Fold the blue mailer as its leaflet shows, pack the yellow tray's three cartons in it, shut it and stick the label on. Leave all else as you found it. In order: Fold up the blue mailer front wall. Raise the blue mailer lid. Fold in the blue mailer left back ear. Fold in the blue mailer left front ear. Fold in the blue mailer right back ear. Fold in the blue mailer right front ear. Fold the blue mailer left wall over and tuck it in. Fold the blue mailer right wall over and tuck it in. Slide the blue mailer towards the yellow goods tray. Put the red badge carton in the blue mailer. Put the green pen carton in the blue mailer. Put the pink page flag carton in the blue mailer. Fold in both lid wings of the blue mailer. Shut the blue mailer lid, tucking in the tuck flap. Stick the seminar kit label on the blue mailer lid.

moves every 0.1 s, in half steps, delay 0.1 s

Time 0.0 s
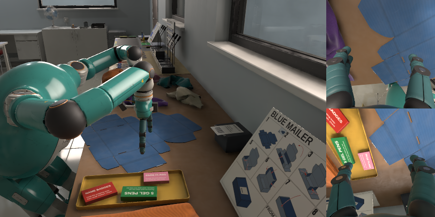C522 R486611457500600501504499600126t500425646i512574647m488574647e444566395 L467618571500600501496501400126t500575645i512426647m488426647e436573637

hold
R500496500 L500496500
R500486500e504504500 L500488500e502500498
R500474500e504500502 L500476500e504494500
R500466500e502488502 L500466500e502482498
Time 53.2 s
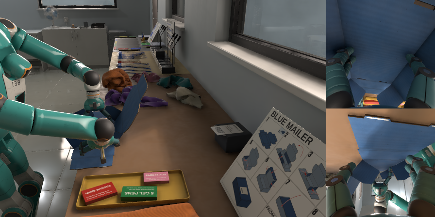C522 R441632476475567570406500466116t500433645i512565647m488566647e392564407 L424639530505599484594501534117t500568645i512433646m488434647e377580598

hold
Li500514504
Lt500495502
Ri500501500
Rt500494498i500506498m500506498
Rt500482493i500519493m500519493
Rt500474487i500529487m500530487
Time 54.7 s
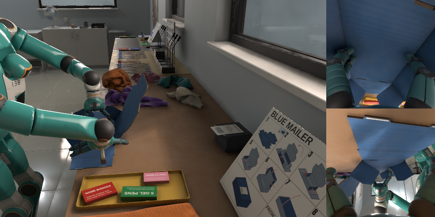C522 R440632477474566570406500466126t500398626i512602629m488602629e393565407 L424639530505599484594501534117t500568645i512433646m488434647e377580598

R492514586521498507500
R480508582512500504500 Lt500494502
R451508548509502495500
R428508512510504489500
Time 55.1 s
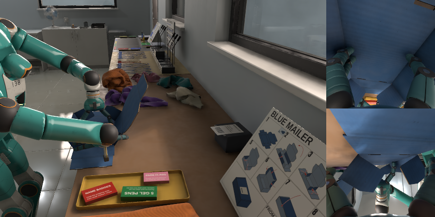C522 R436635495470555578407501464126t500398625i512602629m488602629e392574413 L424639530505599484594501534117t500568645i512433646m488434647e377580598

R441506502509512491500
R472506510507522497500
R492506515506522499500 Li500517504
R494506513504518499500
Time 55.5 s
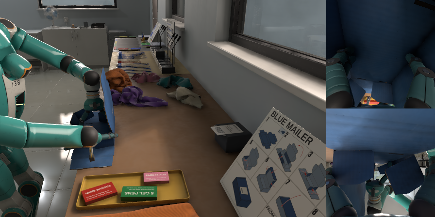C522 R427635496482552584404508474126t500398625i512602629m488602629e384575404 L424639530505599484594501534117t500568645i512433646m488434647e377580598

R495504509 Lt500494502
R497502506502504502500 Lt500494502
Rm500498502
Rm500497502 Li500518504
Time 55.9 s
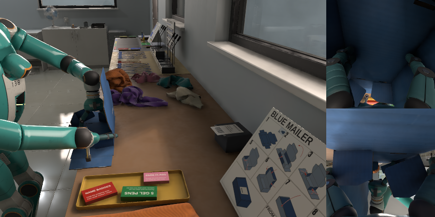C522 R427636497488550586402509481126t500398625i512602629m488604627e382576403 L424639530505599484594501533117t500567645i512433646m488434647e377580598

Ri500495503m500498502
R505502507i500487508
R511502506i500487508 Li500519504
R514500504t500503503i500499501m500495505
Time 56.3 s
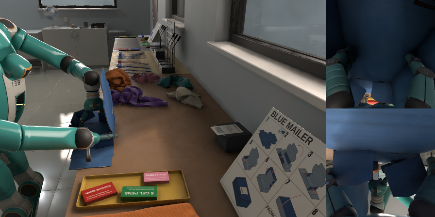C522 R427636498488550586402509481126t500398625i512596632m488605627e382576403 L424639530505599484594500533116t500567646i512433646m488434647e377580598

R516500504t500504503m500493506
Rm500492506 Li500519504
Rt500502501i500499501
Rt500501502i500496503m500493506
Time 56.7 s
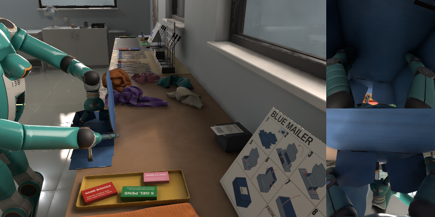C522 R429635498488549586402509481126t500401628i512596633m488603628e383576404 L424639530505599484594501533117t500567646i512433646m488434647e377580598

Rt500502502i500498502m500495504 Li500520504
Ri500499501 Lt500493502
L495512503502506502500
Rt500501501i500498501 L491478505504518501500
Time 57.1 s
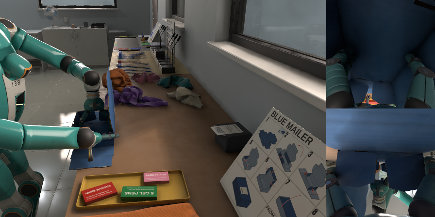C522 R429635498488549586402509481126t500401628i512595634m488601629e383576404 L424639530505599484594501533116t500568646i512434647m488434647e378579598

Ri500497501 L491444507507522497500
Rt500502501 L490420499507522495500t500502499i500497500
Rt500502502 L488422486507514491500t500505498i500486497
Rt500503502i500498501 L490430468504506484500t500505498i500484497
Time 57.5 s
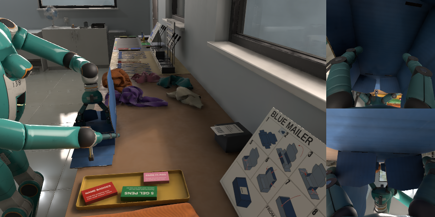C522 R430635498489550586402509482126t500402629i512592635m488599631e383576404 L422626530505599488598497518104t500563647i512448650m488434647e382572600

Ri500497502m500497502 L496432457503500480500t500503499i500489497
Rt500503502i500495502m500496502 L501436452503496478500
Rt500504503i500494504m500496503 L504444456503496478500
Rt500505503i500494503m500496502 L509456465503498482500
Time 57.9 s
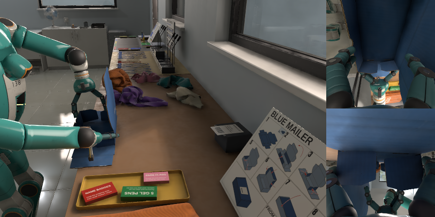C522 R430635498489550586402509482126t500403630i512590636m488597632e383576404 L422610521522597491596480518115t500567645i512435647m488434647e387566594

Rt500505504i500494504m500497502 L509470477502498488500
Rt500506504i500492504m500497502 L503490490
Ri500491505m500497502 L500500498500500498500
Rt500507505i500489505m500497502
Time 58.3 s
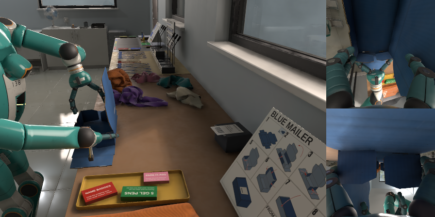C522 R430635498489550586402509482126t500405631i512589637m488594634e383576404 L424605517529595493594473519115t500567645i512434647m488434647e389564591

Rt500507505i500488506
Rt500508505i500487506
Rt500508505i500487506m500491505 L500504500
Rt500509505i500486506m500490505 L500506500
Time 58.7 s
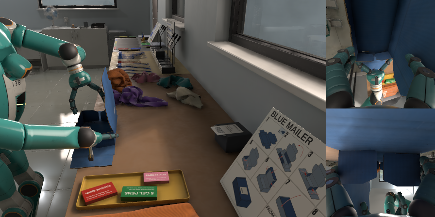C522 R430635498489550586402509482126t500406632i512588637m488592635e383576404 L424605517529595493594472519116t500567645i512434647m488434647e389564591

Rt500510507i500483508m500490505
Rt500511507i500483508
hold
Rt500513508i500482508m500492504
Ri500481508m500491504 L502502502
R496504501t500514508i500480508m500490504 L517502508501502496500
